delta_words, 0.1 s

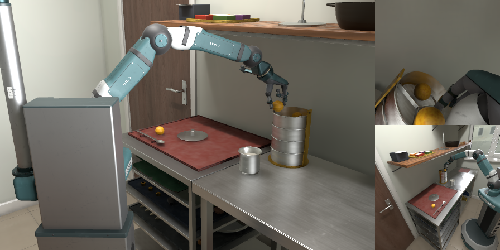R 347 381 1379, 10 99 4, 93 -10 35, 25, tips 15 19 124, 15 74 125, 6 44 63. Base. Camera 636, -1 32 95, 100 2 0

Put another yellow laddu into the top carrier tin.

R right 43 down 1 near 3 cw 1 tipright 1 close 15t501510499i501490498m500500500
